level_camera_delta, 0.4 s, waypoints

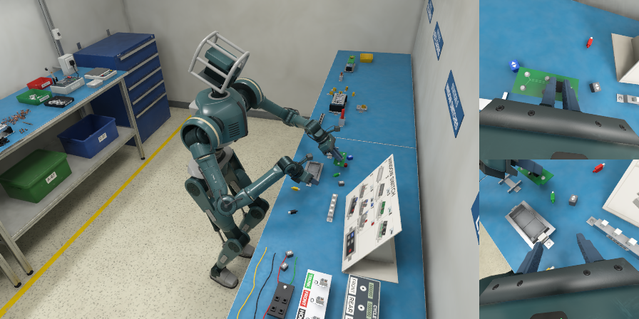R 264 1024 1230, 58 71 39, 56 -1 -83, 67. L 432 1023 1380, 63 73 -25, -37 0 -93, 14. Base. Camera 1101, -4 59 81, 100 6 0

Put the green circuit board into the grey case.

R482496436499534502500 L398509479500499501487 B500500500
